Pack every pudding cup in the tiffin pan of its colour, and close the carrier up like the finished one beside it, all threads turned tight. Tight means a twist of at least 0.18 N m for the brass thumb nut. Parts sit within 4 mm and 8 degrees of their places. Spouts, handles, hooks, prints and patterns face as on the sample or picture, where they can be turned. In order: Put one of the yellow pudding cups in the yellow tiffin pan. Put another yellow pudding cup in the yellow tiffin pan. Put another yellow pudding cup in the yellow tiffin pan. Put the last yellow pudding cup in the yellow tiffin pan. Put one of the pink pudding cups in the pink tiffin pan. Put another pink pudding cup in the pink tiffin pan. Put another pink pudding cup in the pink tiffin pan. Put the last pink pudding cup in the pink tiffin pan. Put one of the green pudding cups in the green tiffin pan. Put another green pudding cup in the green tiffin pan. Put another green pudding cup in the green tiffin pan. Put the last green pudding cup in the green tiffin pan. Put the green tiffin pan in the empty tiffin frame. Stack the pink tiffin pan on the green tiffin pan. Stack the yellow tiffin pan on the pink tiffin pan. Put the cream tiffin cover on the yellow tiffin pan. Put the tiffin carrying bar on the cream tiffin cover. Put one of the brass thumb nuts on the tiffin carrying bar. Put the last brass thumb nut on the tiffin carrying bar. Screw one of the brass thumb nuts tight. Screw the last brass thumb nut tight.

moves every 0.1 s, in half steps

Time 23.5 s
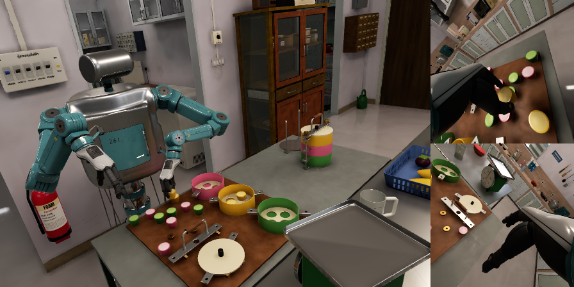C523 R410605435500600500578500437096t515488623i521606624m504606625e340606462 L439654501500600500525500597023t515481624i515429625m506456569e492612578

L621476491500522500500
L623490490500522500500m500500497
L626498489500520500500
L626500489500520500500
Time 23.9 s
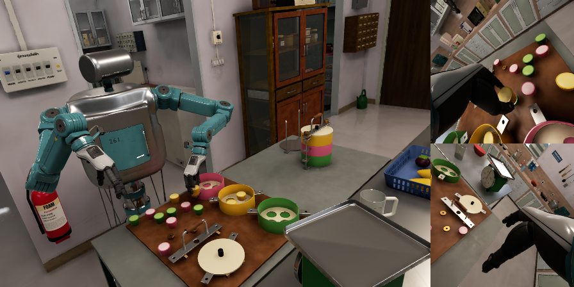C523 R410605435500600500578500437096t515488623i521606624m504606625e340606462 L466652499500600500539500592023t515481624i515429625m506456566e498600588

L626500489500522500500m500500497
L623500490500522500500
L623500490500522500500
L621502491501522498500m500499499
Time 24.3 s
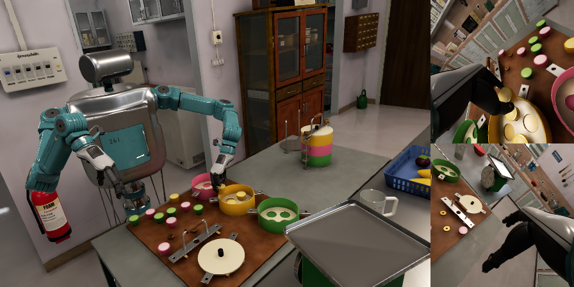C523 R410605435500600500578500437096t515488623i521606624m504606625e340606462 L492652497499600500553500585023t515481624i515429625m507456563e499597586

L609506491499520497500
L595512492499516497500
L567518495501512498500
L541520496501508498500
